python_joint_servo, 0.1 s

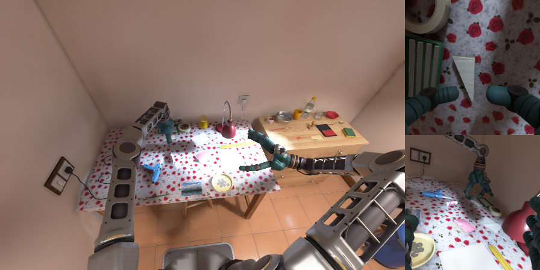R joints 60 48 17 95 54 75 -76, 654 -358 973, 47 88 -7, 86 -43 29, 202, tips 0 -119 232, 37 116 235, 0 116 235, -37 116 235. L joints 12 84 50 35 104 -69 -149, 1004 169 793, 19 1 -98, -96 -18 -19, 45, tips 0 38 208, 37 -158 212, 0 -35 211, -37 -165 206. Torso joints 62. Camera 59 -11 1765, 69 -7 -72, -11 -99 0
right.servo_j([1.050, 0.845, 0.304, 1.666, 0.938, 1.303, -1.324])
right.gripper.move(0.202)
right.move_thumb(0.000, -0.119, 0.232)
right.move_index(0.037, 0.116, 0.235)
right.move_middle(0.000, 0.116, 0.235)
right.move_ring(-0.037, 0.116, 0.235)
left.servo_j([0.216, 1.460, 0.865, 0.603, 1.818, -1.206, -2.607])
left.gripper.move(0.045)
left.move_thumb(0.000, 0.038, 0.208)
left.move_index(0.037, -0.158, 0.212)
left.move_middle(0.000, -0.035, 0.211)
left.move_ring(-0.037, -0.165, 0.206)
torso.move(0.062)

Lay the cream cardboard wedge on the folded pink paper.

right.servo_j([1.051, 0.845, 0.304, 1.665, 0.937, 1.305, -1.323])
left.servo_j([0.174, 1.503, 0.872, 0.480, 1.817, -1.208, -2.707])
left.move_index(0.037, -0.162, 0.208)
left.move_ring(-0.037, -0.164, 0.206)
